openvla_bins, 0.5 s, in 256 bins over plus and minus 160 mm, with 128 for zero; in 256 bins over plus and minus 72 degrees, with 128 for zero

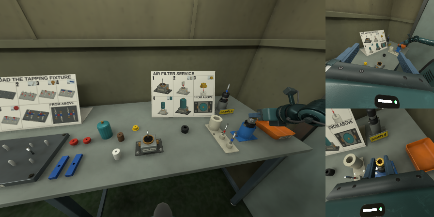R 439 32 516, -2 10 100, 100 -1 2, 24. L -278 -35 168, 67 -34 66, 73 47 -51, 110. Base. Head 0 33. Camera 446, 0 -84 -54

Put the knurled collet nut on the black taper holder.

128 128 128 129 128 128 153 128 128 128 128 128 128 255 128 128 128 128 128
